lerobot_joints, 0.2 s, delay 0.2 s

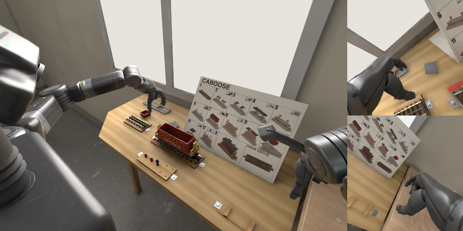R joints 117 77 -96 121 77 -76 46, 444 -326 198, 0 0 -100, 100 0 0, 41, tips 15 8 124, 15 85 125, 7 43 74, -10 40 66, -22 39 60. L joints 83 55 -72 91 63 -68 36, 592 306 106, 0 0 -100, -100 2 0, 76, tips 15 -1 125, 24 -91 126, 6 -92 125, -10 -41 66, -22 -40 59. Torso joints 262. Base. Camera 57 -278 586, 62 54 -56, 64 -77 -3
{"right_j1.pos": 117.3, "right_j2.pos": 76.5, "right_j3.pos": -95.8, "right_j4.pos": 120.7, "right_j5.pos": 77.3, "right_j6.pos": -75.5, "right_j7.pos": 46.0, "right_grip.pos": 43, "right_thumb_x.pos": 15.3, "right_thumb_y.pos": 8.3, "right_thumb_z.pos": 124.0, "right_index_x.pos": 14.8, "right_index_y.pos": 85.2, "right_index_z.pos": 125.3, "right_middle_x.pos": 6.6, "right_middle_y.pos": 43.3, "right_middle_z.pos": 73.7, "right_ring_x.pos": -10.1, "right_ring_y.pos": 40.3, "right_ring_z.pos": 66.1, "right_little_x.pos": -21.6, "right_little_y.pos": 39.2, "right_little_z.pos": 59.6, "left_j1.pos": 82.6, "left_j2.pos": 54.7, "left_j3.pos": -71.9, "left_j4.pos": 91.3, "left_j5.pos": 62.6, "left_j6.pos": -68.3, "left_j7.pos": 36.2, "left_grip.pos": 79, "left_thumb_x.pos": 15.1, "left_thumb_y.pos": -1.3, "left_thumb_z.pos": 124.7, "left_index_x.pos": 23.9, "left_index_y.pos": -91.4, "left_index_z.pos": 125.7, "left_middle_x.pos": 6.2, "left_middle_y.pos": -92.4, "left_middle_z.pos": 125.2, "left_ring_x.pos": -10.1, "left_ring_y.pos": -40.5, "left_ring_z.pos": 65.9, "left_little_x.pos": -21.7, "left_little_y.pos": -39.5, "left_little_z.pos": 59.3, "t1.pos": 262.5, "forward.pos": 0.0, "left.pos": 0.0, "turn_left.pos": 0.0}

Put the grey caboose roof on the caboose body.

{"right_j1.pos": 117.3, "right_j2.pos": 76.5, "right_j3.pos": -95.8, "right_j4.pos": 120.7, "right_j5.pos": 77.3, "right_j6.pos": -75.5, "right_j7.pos": 46.0, "right_grip.pos": 43, "right_thumb_x.pos": 14.4, "right_thumb_y.pos": 8.2, "right_thumb_z.pos": 124.0, "right_index_x.pos": 14.8, "right_index_y.pos": 85.4, "right_index_z.pos": 125.3, "right_middle_x.pos": 6.6, "right_middle_y.pos": 43.3, "right_middle_z.pos": 73.8, "right_ring_x.pos": -10.2, "right_ring_y.pos": 40.4, "right_ring_z.pos": 65.4, "right_little_x.pos": -21.3, "right_little_y.pos": 39.2, "right_little_z.pos": 59.0, "left_j1.pos": 80.6, "left_j2.pos": 48.7, "left_j3.pos": -70.3, "left_j4.pos": 66.3, "left_j5.pos": 68.0, "left_j6.pos": -59.1, "left_j7.pos": 16.6, "left_grip.pos": 70, "left_thumb_x.pos": 15.1, "left_thumb_y.pos": -10.3, "left_thumb_z.pos": 124.7, "left_index_x.pos": 23.2, "left_index_y.pos": -88.6, "left_index_z.pos": 125.7, "left_middle_x.pos": 6.1, "left_middle_y.pos": -87.7, "left_middle_z.pos": 125.2, "left_ring_x.pos": -10.0, "left_ring_y.pos": -40.2, "left_ring_z.pos": 65.3, "left_little_x.pos": -20.6, "left_little_y.pos": -39.5, "left_little_z.pos": 58.2, "t1.pos": 262.5, "forward.pos": 0.0, "left.pos": 0.0, "turn_left.pos": 0.0}
